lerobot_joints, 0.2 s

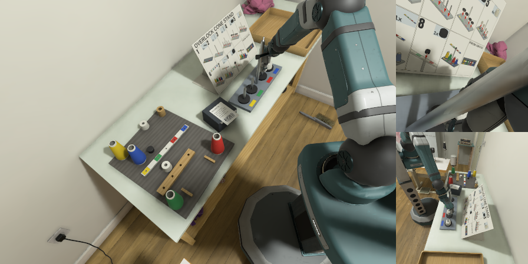R joints 88 58 83 2 0, 98 -672 890, 0 0 -100, 4 -100 0, 32, tips 15 22 124, 21 69 125, 4 69 125. Torso joints 719. Base. Camera 380 178 1636, 7 -55 -83, -99 4 -11
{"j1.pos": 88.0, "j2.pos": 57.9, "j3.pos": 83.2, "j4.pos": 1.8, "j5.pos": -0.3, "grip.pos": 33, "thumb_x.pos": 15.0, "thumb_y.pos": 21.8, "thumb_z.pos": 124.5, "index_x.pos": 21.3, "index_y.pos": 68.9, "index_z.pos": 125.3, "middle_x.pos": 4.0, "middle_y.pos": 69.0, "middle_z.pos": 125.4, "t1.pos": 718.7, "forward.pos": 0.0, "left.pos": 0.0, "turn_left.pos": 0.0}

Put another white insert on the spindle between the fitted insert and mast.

{"j1.pos": 88.0, "j2.pos": 61.0, "j3.pos": 81.8, "j4.pos": 0.0, "j5.pos": -0.3, "grip.pos": 18, "thumb_x.pos": 15.2, "thumb_y.pos": 28.0, "thumb_z.pos": 123.6, "index_x.pos": 21.1, "index_y.pos": 65.0, "index_z.pos": 124.5, "middle_x.pos": 4.3, "middle_y.pos": 66.6, "middle_z.pos": 124.3, "t1.pos": 718.7, "forward.pos": 0.1, "left.pos": 0.0, "turn_left.pos": 0.0}
